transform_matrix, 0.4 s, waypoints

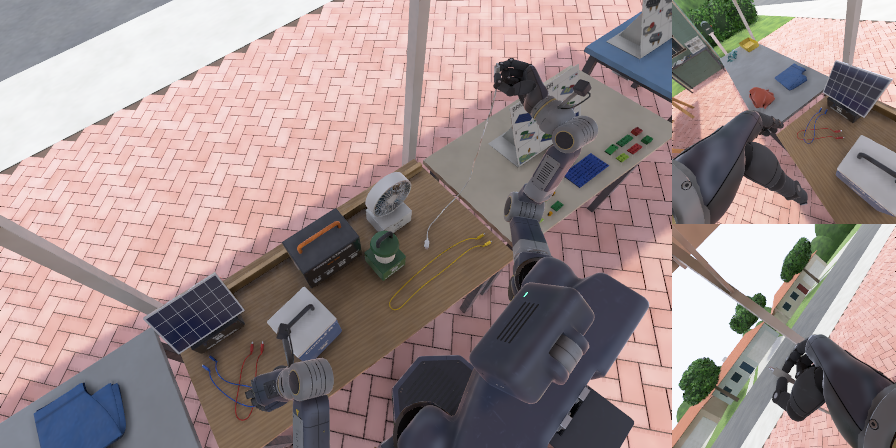R 458 -500 787, 91 39 9, 39 -92 6, 1, tips 19 34 106, 19 56 108, 6 46 62, -11 43 56, -22 42 51. L 407 351 500, 21 -15 -97, -43 -90 5, 96, tips 15 12 123, 21 -106 124, 4 -106 125, -13 -107 122, -28 -104 102. Base. Camera 144 246 1426, 42 -27 -87, -71 -70 -13
right matrix: -0.106 0.391 0.914 0.458 0.015 -0.919 0.394 -0.500 0.994 0.055 0.091 0.787; gripper: 0.001; thumb: 0.019 0.034 0.106; index: 0.019 0.056 0.108; middle: 0.006 0.046 0.062; ring: -0.011 0.043 0.056; little: -0.022 0.042 0.051
left matrix: 0.876 -0.433 0.214 0.407 -0.408 -0.900 -0.152 0.351 0.258 0.046 -0.965 0.500; gripper: 0.096; thumb: 0.015 0.012 0.123; index: 0.021 -0.106 0.124; middle: 0.004 -0.106 0.125; ring: -0.013 -0.107 0.122; little: -0.028 -0.104 0.102
base: 0.000 0.000 0.000

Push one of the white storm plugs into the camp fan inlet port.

right matrix: -0.058 0.371 0.927 0.456 0.036 -0.927 0.373 -0.518 0.998 0.056 0.040 0.766; gripper: 0.000; thumb: 0.020 0.041 0.103; index: 0.020 0.050 0.104; ring: -0.011 0.044 0.055; little: -0.021 0.041 0.051
left matrix: 0.876 -0.433 0.213 0.407 -0.408 -0.900 -0.152 0.351 0.257 0.046 -0.965 0.500
